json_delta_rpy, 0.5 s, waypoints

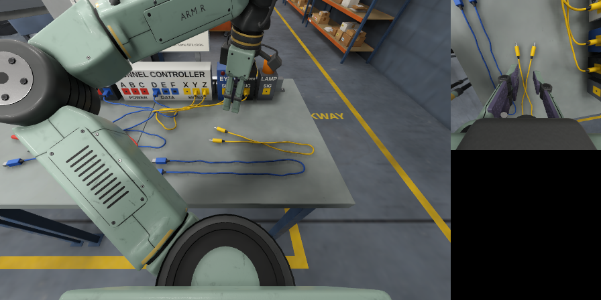R 621 -21 155, 5 13 -99, 97 -24 1, 28. Base. Head 0 52. Camera 231 0 428, 62 0 -78, 0 -100 0

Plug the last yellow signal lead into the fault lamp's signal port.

{"arm": {"position": {"x": -17.7, "y": 43.3, "z": -99.0}, "rotation": {"roll": 0.0, "pitch": 0.6, "yaw": 11.0}}, "base": {"forward": 0.0, "left": 0.1, "turn_left": 0.0}}
